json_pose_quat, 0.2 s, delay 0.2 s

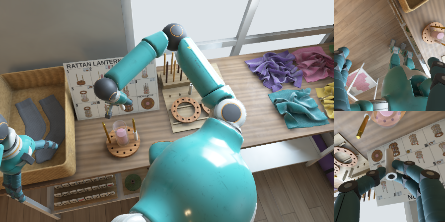R 424 -104 286, 21 -34 -92, 89 46 3, 7, tips 0 -13 145, 12 12 146, -12 11 146. L 327 273 496, 0 -1 -100, 27 -96 1, 126, tips 0 75 145, 12 -74 147, -12 -74 147. Base. Camera -57 245 1162, 30 -42 -85, -78 -63 4
{"right": {"position": [0.424, -0.104, 0.286], "rotation": [0.182, 0.510, 0.835, -0.095], "gripper": 0.007, "thumb": [0.000, -0.013, 0.145], "index": [0.012, 0.012, 0.146], "middle": [-0.012, 0.011, 0.146]}, "left": {"position": [0.327, 0.273, 0.496], "rotation": [0.003, 0.990, 0.138, 0.001], "gripper": 0.126, "thumb": [0.000, 0.075, 0.145], "index": [0.012, -0.074, 0.147], "middle": [-0.012, -0.074, 0.147]}, "base": [0.000, 0.000, 0.000]}

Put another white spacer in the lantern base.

{"right": {"position": [0.440, -0.024, 0.308], "rotation": [0.158, 0.614, 0.765, -0.112], "gripper": 0.000, "thumb": [0.000, -0.006, 0.142], "index": [0.012, 0.007, 0.144], "middle": [-0.012, 0.007, 0.144]}, "left": {"rotation": [0.003, 0.990, 0.138, 0.000]}}
